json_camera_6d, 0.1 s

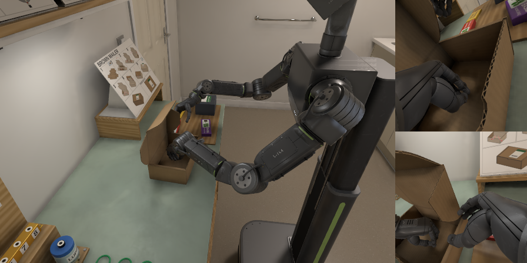R -75 -52 1170, -7 95 -30, -99 -2 17, 40, tips 13 13 104, 18 66 105, 3 66 106, -11 66 102, -23 67 92. L -81 115 1143, 7 74 67, 56 53 -64, 0, tips 11 -33 100, 19 -39 104, 3 -38 102, -10 -40 100, -23 -44 92. Base. Camera 1599, -1 -83 -56
{"right": {"position": [-0.075, -0.052, 1.170], "rotation": [-0.155, -0.310, -0.938, -0.985, -0.020, 0.169], "gripper": 0.040, "thumb": [0.013, 0.013, 0.104], "index": [0.018, 0.066, 0.105], "middle": [0.003, 0.066, 0.106], "ring": [-0.011, 0.066, 0.102], "little": [-0.023, 0.067, 0.092]}, "left": {"position": [-0.081, 0.115, 1.143], "rotation": [0.823, -0.421, 0.382, 0.565, 0.526, -0.636], "gripper": 0.000, "thumb": [0.011, -0.033, 0.100], "index": [0.019, -0.039, 0.104], "middle": [0.003, -0.038, 0.102], "ring": [-0.010, -0.040, 0.100], "little": [-0.023, -0.044, 0.092]}, "base": [0.000, 0.000, 0.000]}

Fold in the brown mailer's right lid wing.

{"right": {"position": [-0.058, -0.056, 1.167], "rotation": [-0.163, -0.202, -0.966, -0.986, 0.054, 0.155], "gripper": 0.040, "thumb": [0.013, 0.013, 0.105], "index": [0.018, 0.066, 0.105], "middle": [0.004, 0.065, 0.105], "ring": [-0.011, 0.065, 0.102], "little": [-0.023, 0.066, 0.092]}, "left": {"position": [-0.079, 0.124, 1.148], "rotation": [0.821, -0.429, 0.377, 0.565, 0.519, -0.641], "gripper": 0.000, "thumb": [0.011, -0.033, 0.099], "index": [0.019, -0.038, 0.104], "middle": [0.001, -0.044, 0.106], "ring": [-0.010, -0.042, 0.102], "little": [-0.023, -0.044, 0.092]}, "base": [0.000, 0.000, 0.000]}
